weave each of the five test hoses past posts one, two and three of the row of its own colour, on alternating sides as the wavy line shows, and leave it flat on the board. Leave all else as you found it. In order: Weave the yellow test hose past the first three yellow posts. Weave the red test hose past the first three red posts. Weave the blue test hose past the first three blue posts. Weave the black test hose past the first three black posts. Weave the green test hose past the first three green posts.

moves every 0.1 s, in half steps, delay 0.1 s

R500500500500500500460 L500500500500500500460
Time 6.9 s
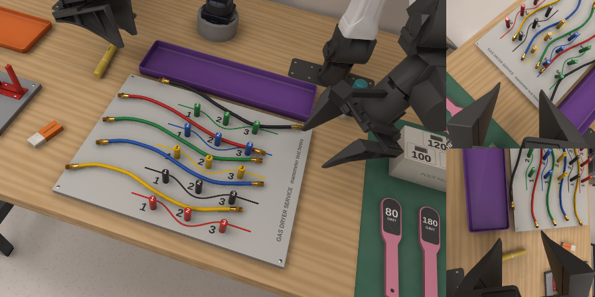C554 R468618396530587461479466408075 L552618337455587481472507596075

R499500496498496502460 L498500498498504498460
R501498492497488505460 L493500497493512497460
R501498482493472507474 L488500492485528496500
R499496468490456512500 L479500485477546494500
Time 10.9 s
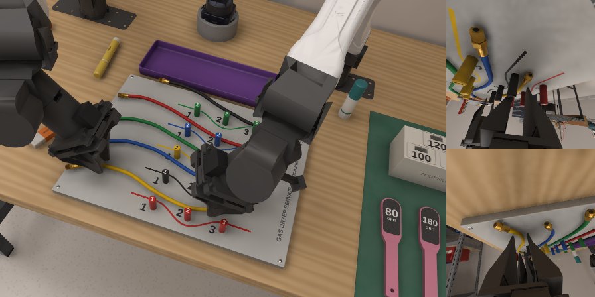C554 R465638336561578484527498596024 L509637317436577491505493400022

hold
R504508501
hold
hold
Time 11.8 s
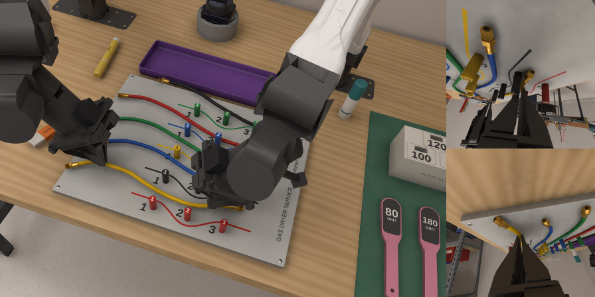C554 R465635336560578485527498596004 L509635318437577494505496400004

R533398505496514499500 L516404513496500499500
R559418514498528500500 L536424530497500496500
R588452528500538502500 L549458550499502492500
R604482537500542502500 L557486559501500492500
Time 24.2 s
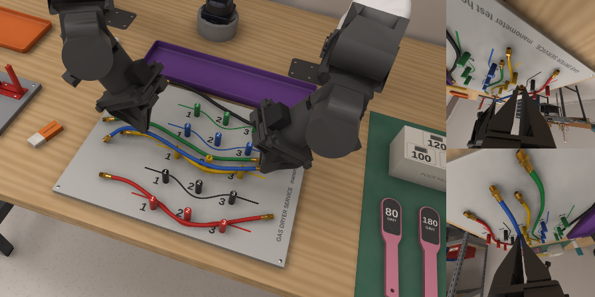C554 R483624348557578477539499592005 L530624331439579495501495400010

R536456547500500502500 L499460553499524492500
R543482551500498502500 L498482561497528492500
R541500552500498502500 L498496559497530492500
R535508549 L499508553497526492500
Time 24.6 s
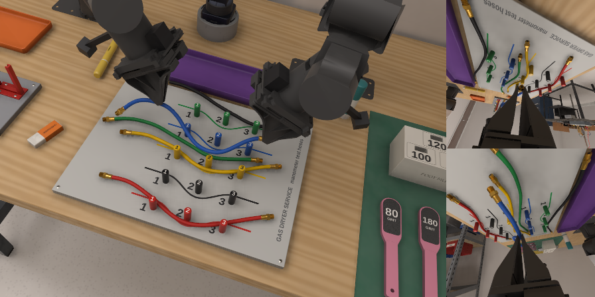C554 R490616357557579477538499592005 L530618341443582504484494401010

R528516544 L499528541497518494500
R523524541 L502546534
R518534533 L508552535500504500500
R513542526 L511550539
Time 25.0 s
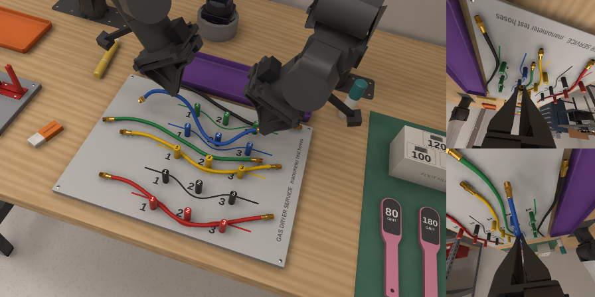C554 R495621366556580478538499592005 L530624349447584509474494404010

R508548513 L509546529498500502500
R504548499500502500500 L508546513500494502500
R502544486500506502500 L520538499502482502500
R499542480501510504500 L533528490504474501500
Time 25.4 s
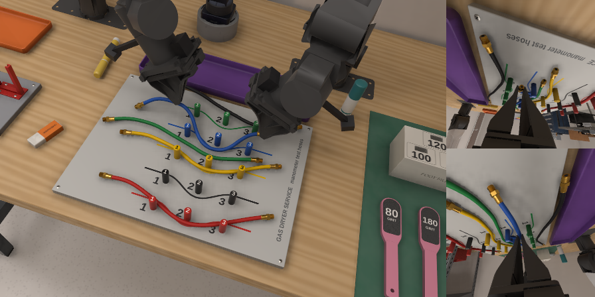C554 R496630368556580477540498592005 L533634353446584508477494403010

R494536479503512506500 L538520487504470501500
R493526481503512506500 L534516488504472501500
R495518485 L523512492502480502500
R500512488500504502500 L511510496
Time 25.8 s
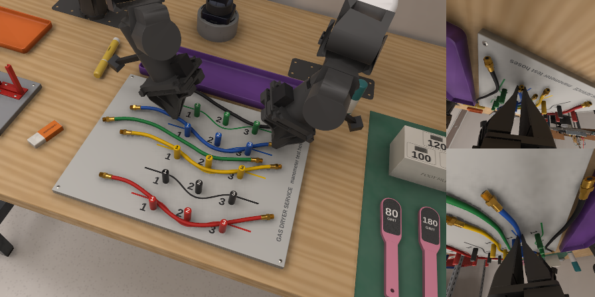C554 R495637364551582475546498589005 L540638351445584500495497400010

hold
R503502491498502498500
hold
R499502494
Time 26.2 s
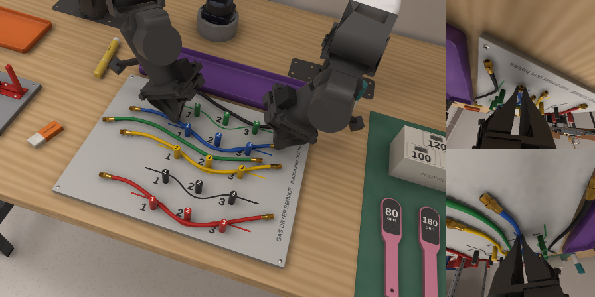C554 R495638364551582474547498588005 L540638351444583500497497400010

hold
R499502496500500500517 L504506499498498498516
hold
hold
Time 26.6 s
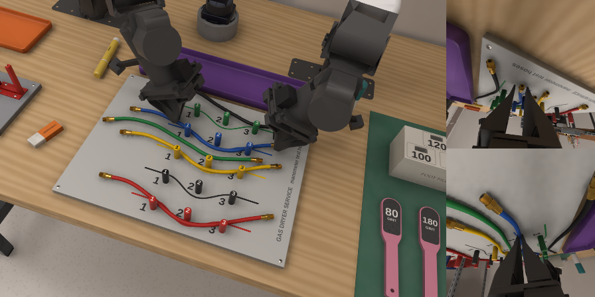C554 R495638363551582475547498588017 L540638352444583500497498400026

hold
R500496498 L502502489
R497474496 L502480488
R496452499498502500500 L504456489
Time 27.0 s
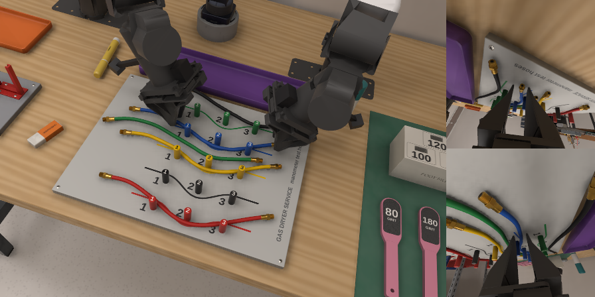C554 R495637363550583475547498588022 L540638352444583500497498400026

R511444516498508498500 L514446500496506499500
R523452539498516498500 L531454515494514501500
R542472566500524498500 L549476538494522501500
R552494580500530498500 L555494551494528503500
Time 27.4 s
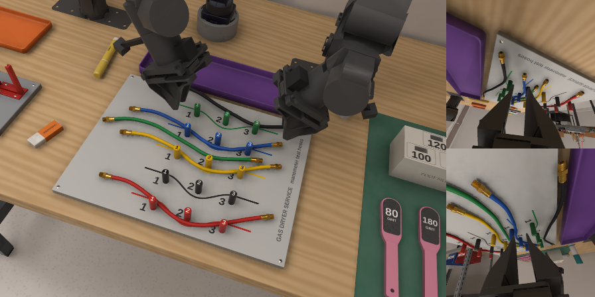C554 R498628368549582470553499585022 L544629354444583502491496400026

R549514575500528498500 L546514553497526505500
R538528556500522498500 L528526544499520504500
R525538530500512498500 L510538525498512502500
R515544508 L499544508
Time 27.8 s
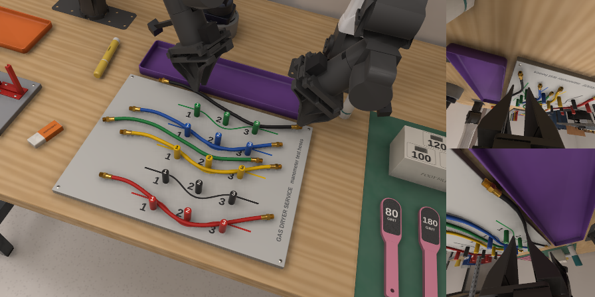C554 R507632381544582463567498574022 L552632363444582509476494403026

R510538496 L496540503
R506530497 L494530503
R502518500 L497516505
hold
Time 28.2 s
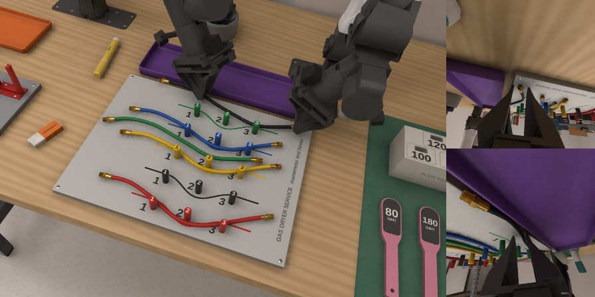C554 R509638381545581462567498574022 L552638364443582509475493403026

hold
R498508500500502502478 L496508503502500502474
hold
L496508503500502500500
hold
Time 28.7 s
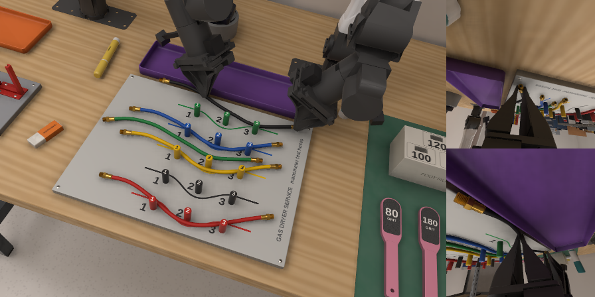C554 R509638382545581462567497574005 L552638364443582508476493403011

R495508497
hold
hold
R493478497 L500484502
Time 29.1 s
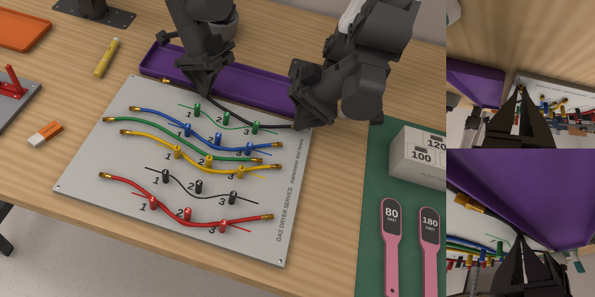C554 R510638382545581463567497574005 L551638364443582508475493403010

R496444499 L500456502
R495408495 L499424496
R496388487498500498500 L496408489
R491394469496496499500 L484416476498500500500
